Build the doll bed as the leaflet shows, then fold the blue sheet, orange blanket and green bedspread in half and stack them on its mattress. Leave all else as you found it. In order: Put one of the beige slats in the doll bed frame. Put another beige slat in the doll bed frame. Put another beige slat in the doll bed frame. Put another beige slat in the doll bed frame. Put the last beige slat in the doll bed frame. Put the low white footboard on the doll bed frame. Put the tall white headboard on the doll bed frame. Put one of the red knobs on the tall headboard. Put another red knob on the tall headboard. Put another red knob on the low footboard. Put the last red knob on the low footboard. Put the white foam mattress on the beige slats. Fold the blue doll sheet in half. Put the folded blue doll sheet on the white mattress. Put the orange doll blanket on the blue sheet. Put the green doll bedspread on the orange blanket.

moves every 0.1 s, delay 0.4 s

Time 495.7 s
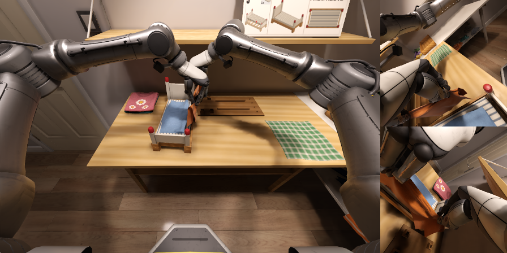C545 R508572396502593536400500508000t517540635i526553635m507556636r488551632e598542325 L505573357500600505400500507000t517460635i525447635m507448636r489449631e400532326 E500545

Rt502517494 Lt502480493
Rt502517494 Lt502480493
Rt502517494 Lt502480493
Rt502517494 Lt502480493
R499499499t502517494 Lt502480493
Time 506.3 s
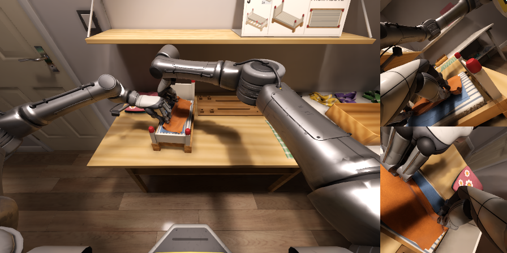C545 R478600398547585526412547507001t517541633i525557636m507560635r488559632e548543334 L472599359547588501412547507000t517458634i525443636m506443635r489441632e367564301 E500545

L500498499500500501500i499501499
R500499498500500501500
R500498498500500502500 L500498499500500501500
R500498499t500499500r500501500 L499499499500500502500r500499500
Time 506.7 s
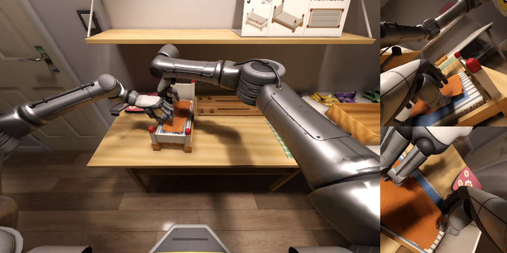C545 R478599398546585525411546507030t515528634i525574635m507574635r488574631e548543334 L472600359546589501411545507030t515472634i525426636m506426635r489427631e367564301 E500545

R498499499500500503500 L498499499501500503500
R494499499500500504500t500498500i500501500m500501500r500502500 L496498499501500504500t500501500i500499500m500498500r500498500
R492498500500500505500 L493498500500500505500
R491498500500500506500t500498501i500502501m500502500r500502500 L492498500500500506500t500502500i500498500m500498500r500498500
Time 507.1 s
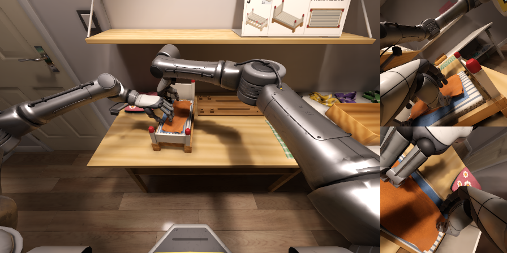C545 R477599398544586525410544507030t515528634i524574635m507574635r488574631e548543334 L471599359544590501410544507030t515473634i525426635m506426636r489426631e367563301 E500545

R491498500500500507500 L492499499501500507500
R490498499500500507500t500498500i500502500m500502500r500502500 L492499499501500507500t500502500i500498500m500498500r500498500
R490498499500501507500e497503500 L492498500501500506500
R490499500500501506500i500502500 L491498500500500506500t500502500i500498500m500498500r500498500
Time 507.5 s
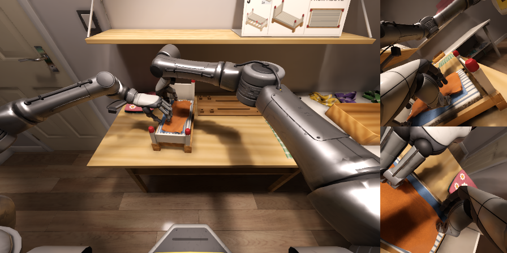C545 R473599398538589525407537507033t515526634i524575635m507575635r488576631e548545334 L468599359537593502407537507032t515474634i525425635m506425636r489424631e366560301 E500545

R491499500500500506500t500499500m500501500 L491498499500500507500
R490498499500500507500t500498500i500502500m500502500r500502500 L491497500501500507500t500502500i500498500m500498500r500498500
R490494498500500507500 L492493500501500506500
R490490498500500506500t500498500i500502500m500502500r500502500 L492490499500500506500t500502500i500498500m500498500r500498500
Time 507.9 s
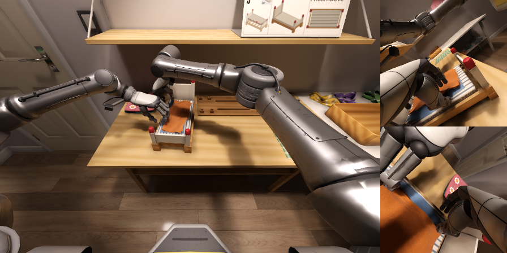C545 R468600399529592525404528508037t514524634i524577635m507577636r488578631e548546334 L463600360528596503404528508036t514475634i525423635m506423636r489422631e365556300 E500545

R490486497501500505500 L492487498500500506500
R490484497502500506500t500498500i500502500m500502500r500502500 L491485498501500506500t500502500i500498500m500498500r500498500
R490483497502500506500 L492483498501500505500t500502500r500499500e500485499
R491485497501500505500t500498500i500502500m500502500 L493485498500500505500i500498500r500499500
